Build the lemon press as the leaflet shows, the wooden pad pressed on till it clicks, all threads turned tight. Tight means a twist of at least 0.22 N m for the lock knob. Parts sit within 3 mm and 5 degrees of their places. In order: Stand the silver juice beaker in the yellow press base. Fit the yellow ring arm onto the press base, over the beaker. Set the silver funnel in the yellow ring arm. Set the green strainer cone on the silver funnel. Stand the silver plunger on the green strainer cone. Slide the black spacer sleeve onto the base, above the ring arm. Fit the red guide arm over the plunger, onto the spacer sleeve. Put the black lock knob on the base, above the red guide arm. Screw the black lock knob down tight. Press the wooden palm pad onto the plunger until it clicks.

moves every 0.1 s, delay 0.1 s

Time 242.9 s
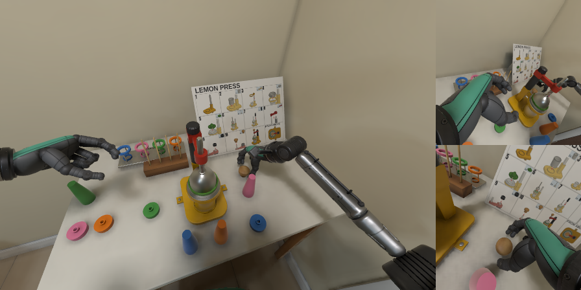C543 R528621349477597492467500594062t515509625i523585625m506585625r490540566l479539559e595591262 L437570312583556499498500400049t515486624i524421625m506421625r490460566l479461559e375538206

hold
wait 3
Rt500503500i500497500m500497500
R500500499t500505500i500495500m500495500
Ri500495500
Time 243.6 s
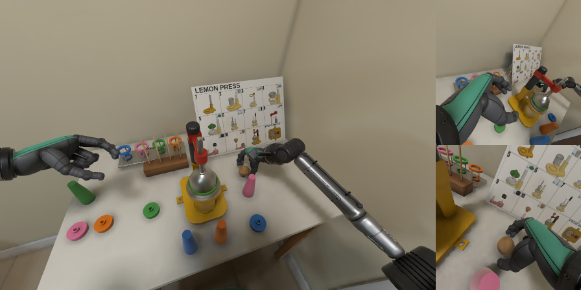C543 R527622349477597492467500594061t515509625i523585625m506585625r490540566l479539559e595591262 L437570312583556499498500400049t515486624i524421625m506421625r490460566l479461559e375538206

Rt500504500i500495500m500495500
Rt500504500i500495500m500495500
Rt500504500i500495500m500495500
Rt500504500i500495500m500495500
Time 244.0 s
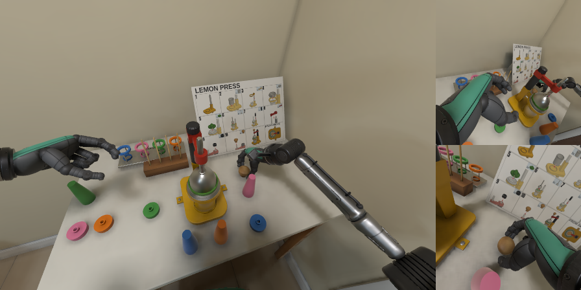C543 R527623349477597492467500594047t515515625i523577625m506577625r490540566l479539559e595591261 L437570312583556499498500400049t515486624i524421625m506421625r490460566l479461559e375538206

Rt500504500i500495500m500496500
Rt500504500i500495500m500495500
Rt500505500i500495500m500496500
R500500500t500500499i500498500m500501500
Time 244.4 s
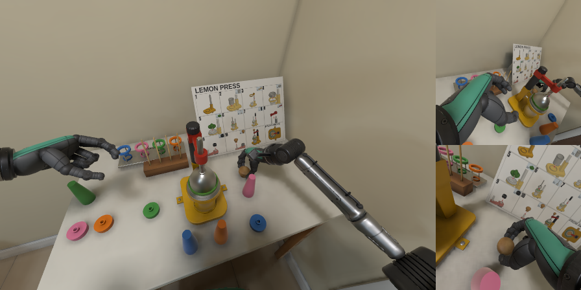C543 R527622349477597492467500594039t515519625i523572625m506573625r490540566l479539559e595591261 L437570312583556499498500400049t515486624i524421625m506421625r490460566l479461559e375538206

Rt500507498i500498499m500498499r500500499
R500497500t501515497i500495499m500495498r500500497l500500498
R500494500t501517497i499493498m500493498l501500497
R500489501m500493498r500500497
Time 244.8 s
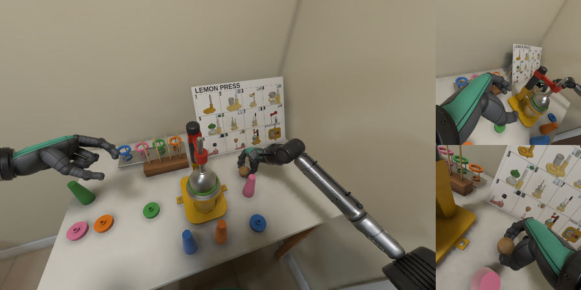C543 R527622349477597492467500594037t515520624i524571625m506572625r490540565l479539559e595591261 L437570312583556499498500400049t515486624i524421625m506421625r490460566l479461559e375538206

R500486500i499491498m499491498r500500497l501501498
R500486500t501515497r500500497l500500498
R500490500500500501500t501516497r500500497l500500498
R500494500r500500497l500500498
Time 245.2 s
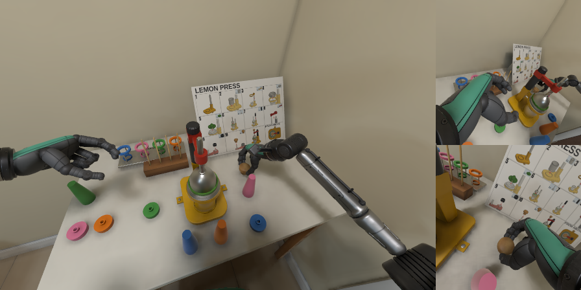C543 R527617349477597492467500595036t515521624i524571625m506572625r490540561l479540556e595590263 L437570312583556499498500400049t515486624i524421625m506421625r490460566l479461559e375538206

Rt502517496l500501498
Ri499491498r500501498l500501498
Rt502518496l500501498
R500498500t501518496m500491497r500501498
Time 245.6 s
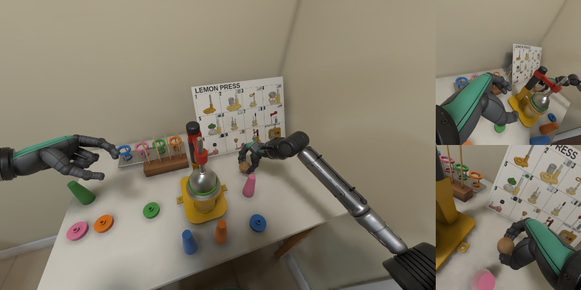C543 R527616349477597492467500594035t515521624i524571625m506572625r490540558l479541553e595590263 L437570312583556499498500400049t515486624i524421625m506421625r490460566l479461559e375538206

R499491500
R498481500
R494467499500499499500r499501499l500501499
R491455498
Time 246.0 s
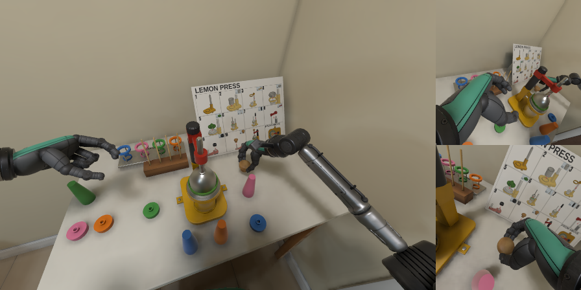C543 R527611349477597492467500594035t515521624i524571625m506571625r491541557l478541552e595589265 L437570312583556499498500400049t515486624i524421625m506421625r490460566l479461559e375538206

R487446495500498500500
R486445491500498500500r500502500
R484445488500498500500
R482446486500497500500
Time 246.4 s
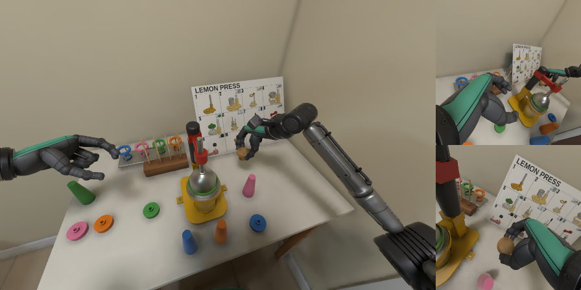C543 R522593347478597492465500594035t515521624i524571625m506571625r490542556l478542551e593585272 L437570312583556499498500400049t515486624i524421625m506421625r490460566l479461559e375538206

R481447484500497500500
R479448483500497500500
R479449481500497499500
R477450479501496499500e484473528
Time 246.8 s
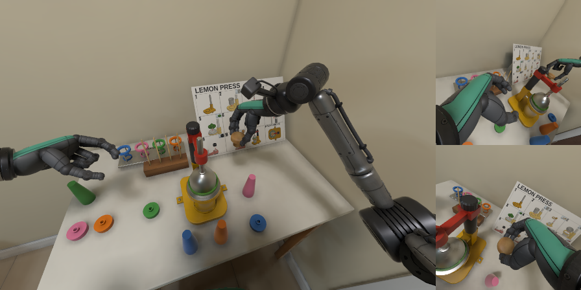C543 R515571340478597492462499593035t515521624i524571625m506571625r490543556l478542551e587579283 L437570312583556499498500400049t515486624i524421625m506421625r490460566l479461559e375538206

R475452478501496500500e493462527
R474454476500496500500e499453526
R472459473500496500500e499451523
R469466470500496500500e497452519
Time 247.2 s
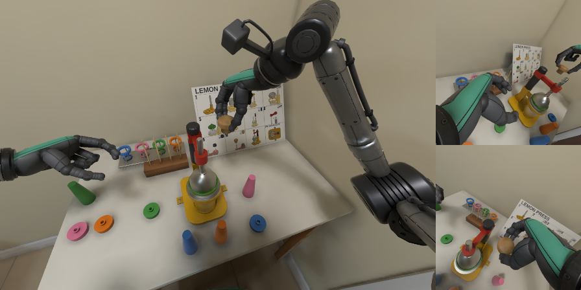C543 R505552331480598492457499590035t515521624i524571625m506571625r490543556l478542551e583565294 L437571312583556499498500400049t515486624i524421625m506421625r490460566l479461559e375538207

R469480471500496500500e494464513
R473494475500496500500e490482508
R482503483500497500500
R491506491
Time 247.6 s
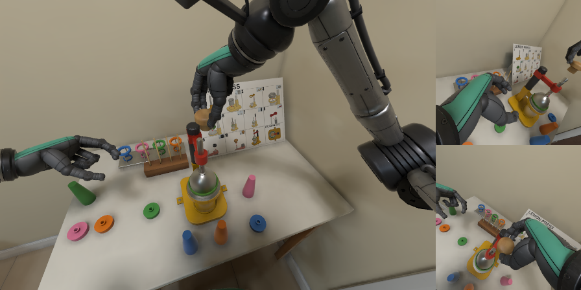C543 R493544320481598491453499588035t515521624i524571625m506571625r490543556l478542551e581551300 L437571312583556499498500400049t515486624i524421625m506421625r490460566l479461559e375538207

R498505498
hold
hold
hold
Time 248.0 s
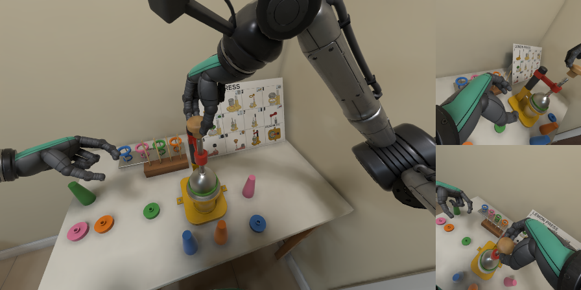C543 R491546318481598491452499587035t515521624i524571625m506571625r490543556l478542551e579552301 L436571312583556499498500400049t515486624i524421625m506421625r490460566l479461559e375538207

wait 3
R500502499
R500504499
R500507499
R501509500
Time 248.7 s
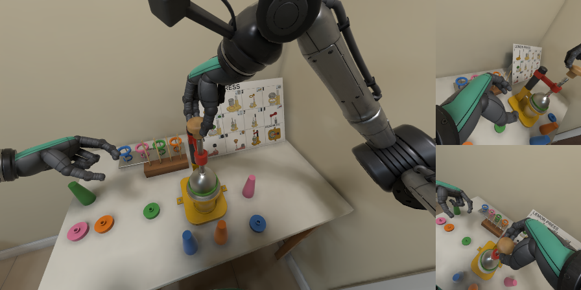C543 R491546318481598491452499587035t515521624i524571625m506571625r490543556l478542551e580552300 L437571312583556499498500400049t515486624i524421625m506421625r490460566l479461559e375538207

R501510500
R500508499
R499506499
R500503500501500500500
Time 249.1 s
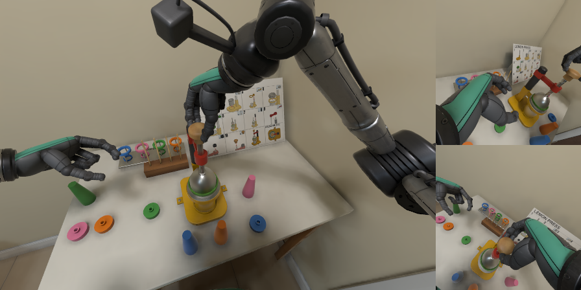C543 R491550318481598491452499587035t515521624i524571625m506571625r490543556l478542551e581554299 L436571312583556499498500400049t515486624i524421625m506421625r490460566l479461559e375538207

R500501500
hold
hold
hold
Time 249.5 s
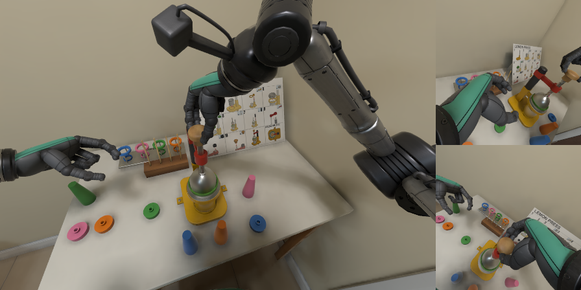C543 R491551318481598492452498587035t515521624i524571625m506571625r490543556l478542551e581555299 L437571312583556499498500400049t515486624i524421625m506421625r490460566l479461559e375538207

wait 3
R500501500t501528492i498485496m500486495l500499501
R500503500t503539485i497479494m500480492
R501505500t503540485
R501507500t504541484i497478493m499479492l501500500
R500508500
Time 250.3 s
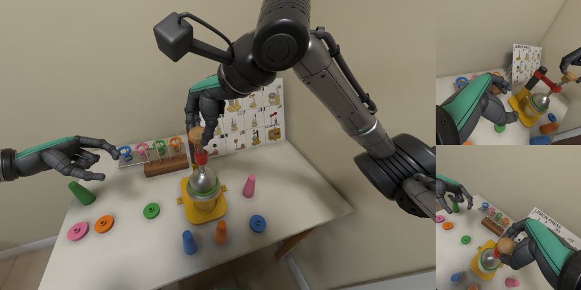C543 R491552318481598492452498587034t514522624i523570625m506571625r490543556l478541552e582556299 L437571312583556499498500400049t515486624i524421625m506421625r490460566l479461559e375538207

R500510500499500500500t505541484
R500511500
R500512501
Rt505541483i498479493m500480492
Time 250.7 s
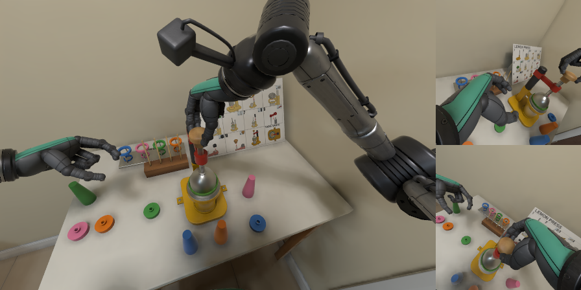C542 R491553318480598492451497587034t515522624i523570625m505571625r490543556l478541551e582557299 L436571312583556499498500400049t515486624i524421625m506421625r490460566l479461559e375538207

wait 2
R500509500t504538485i498480494m500481493
R500507500t503533489i498483496m500484495r500500499
R500503500t503530491i498484496m500485495
R500499500t502527492i498486497m500487496
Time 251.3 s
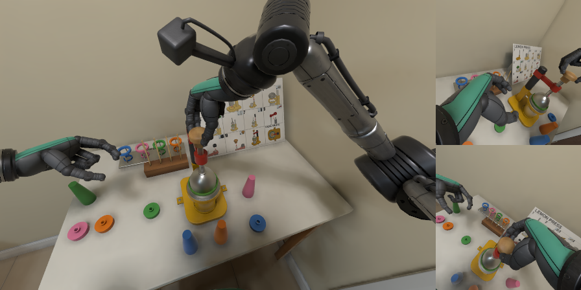C543 R491553318480598491451498587034t515522624i524570625m506571625r490543556l478541551e582556299 L436571312583556499498500400049t515486624i524421625m506421625r490460566l479461559e375538207

R500497500t502525493i499486497
R500495500t502524493i499487497m500488496
Rt502523494i499488497m500489496
Ri498489497
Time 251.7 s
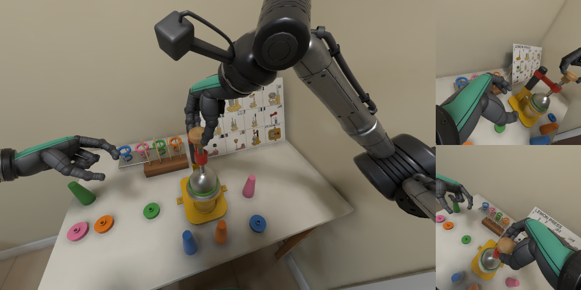C543 R491552317481598491451499587034t515521624i524570625m506571625r490543556l478541551e582556299 L437571312583556499498500400049t515486624i524421625m506421625r490460566l479461559e375538207

Rt502522495m499489497
hold
hold
hold
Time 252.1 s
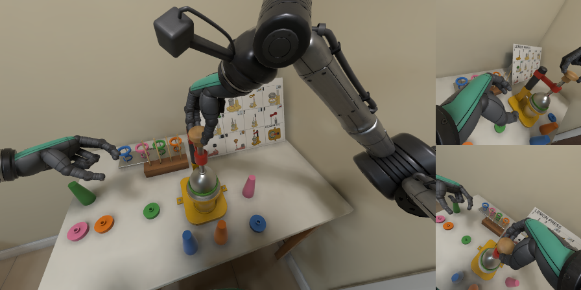C543 R491552318481598491452499587035t515521624i524570625m506571625r490543556l478541551e582555299 L436571312583556499498500400049t515486624i524421625m506421625r490460566l479461559e375538207

Ri499490498m500490497
hold
hold
R500500500t502521494
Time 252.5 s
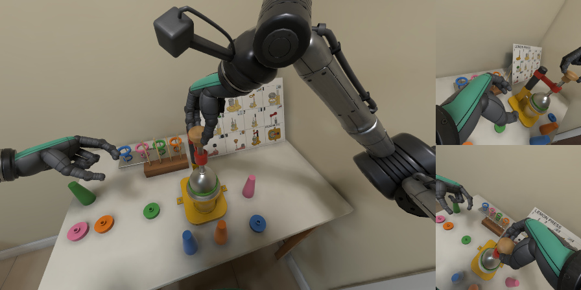C543 R491552318481598491452499587035t515521624i524570626m506571626r490543556l478541551e582555299 L436571312583556499498500400049t515486624i524421625m506421625r490460566l479461559e375538207

R500501500
R500502499
R500502499
hold
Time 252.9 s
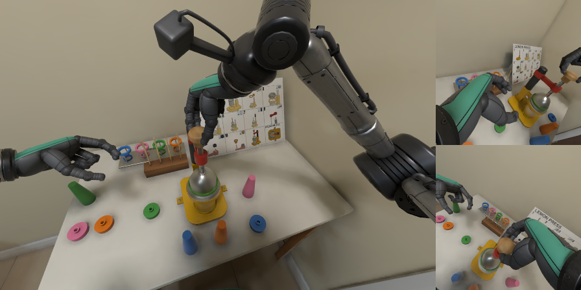C543 R491552318481598491452499587035t515521624i524570626m506571626r490543556l478541551e582556299 L437571312583556499498500400049t515486624i524421625m506421625r490460566l479461559e375538207

hold
Rt501511498i499495499m500495498
Rt500500501i500499500m500499500
Rt500499500i500501500m500501500
Rt500499500i500502500m500502500
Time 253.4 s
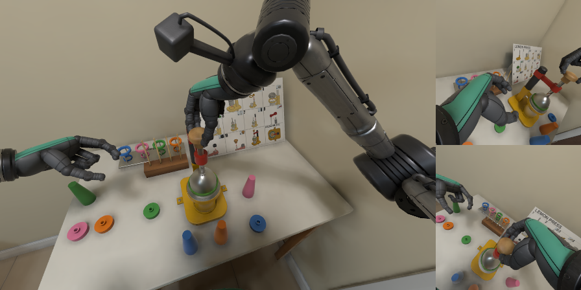C543 R491552318481598491452499587037t515519625i524571626m506572626r490543556l478541551e582556299 L437571312583556499498500400049t515486624i524421625m506421625r490460566l479461559e375538207

Rt500499499i500503500m500503500
Rt500498500i500503500m500503500
Rt500493500i500509500m500508500r500498504l500500502
R500499500t500492500i500509500m500508500r500499503l500499503
Rt500495500r500498507l500498506
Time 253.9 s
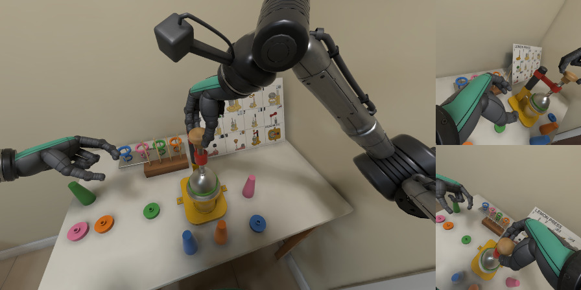C543 R491553318481598491452499587045t515516624i524576626m506576626r490543556l478541552e582556299 L437571312583556499498500400049t515486624i524421625m506421625r490460566l479461559e375538207

Rr500500504
Rr500500504l500500503
Rr500500502l501500502
R501499500m501500500r500500502
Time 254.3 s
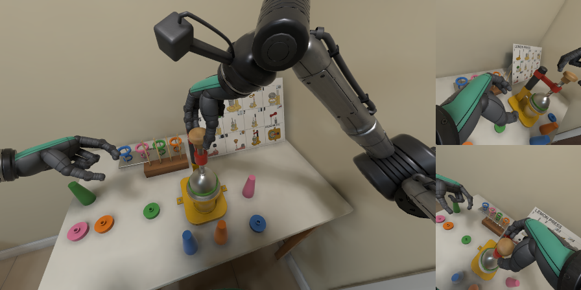C543 R491552318481598491452499587057t515511624i524582626m506582626r490542563l478540557e582556299 L437571312583556499498500400049t515486624i524421625m506421625r490460566l479461559e375538207

R502495500
R503488501r500499501l500500501
R504477502r500499501
R507468502
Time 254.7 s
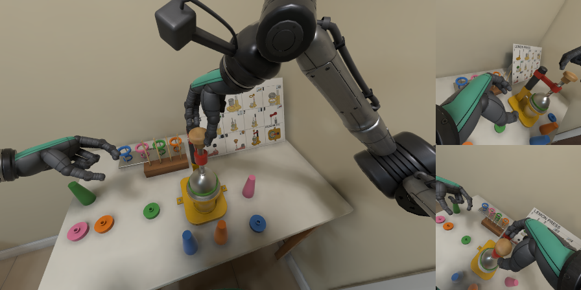C543 R492549318481598491452499588057t515511624i524582626m507582626r490541565l479539559e582555299 L436571312583556499498500400049t515486624i524421625m506421625r490460566l479461559e375538207

R511463500r500500501e506471504
R516462498e516462500
R521461495e521462496
R523464492e520468493
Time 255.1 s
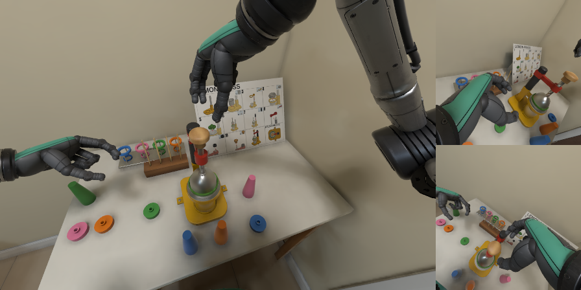C543 R497534318481598491452499588057t515511624i524582626m507582626r490541566l479539559e584544300 L437571312583556499498500400049t515486624i524421625m506421625r490460566l479461559e375538207

R520473493e517475492
R513482495e512485494
R506491498e506493497
hold
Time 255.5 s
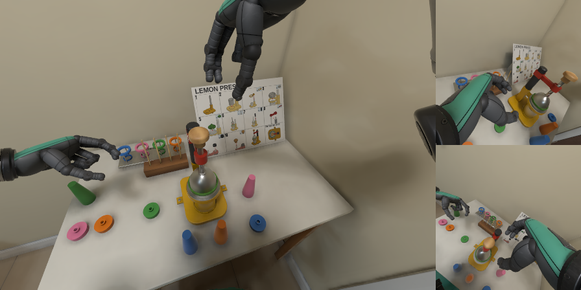C543 R504524315481598491452498588057t515511624i524582626m507582626r490541566l479539559e590533298 L436571312583556499498500400049t515486624i524421625m506421625r490460566l479461559e374538207

hold
hold
hold
hold
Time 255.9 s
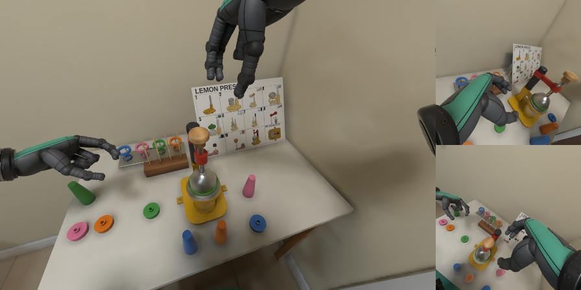C543 R504524315481598491452499588057t515511624i524582626m507582626r490541566l479539559e591532298 L437571312583556499498500400049t515486624i524421625m506421625r490460566l479461559e375538207

hold
hold
hold
hold
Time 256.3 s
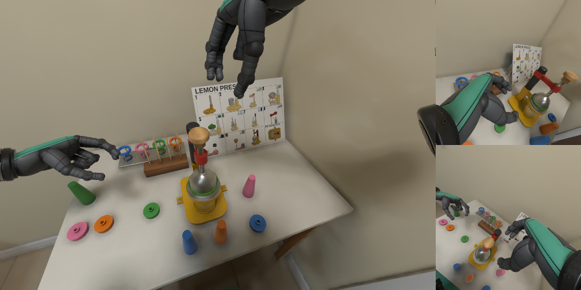C543 R504524315481598491452499588057t515511624i524582626m507582626r490541566l479539559e591532298 L437571312583556499498500400049t515486624i524421625m506421625r490460566l479461559e375538207

done
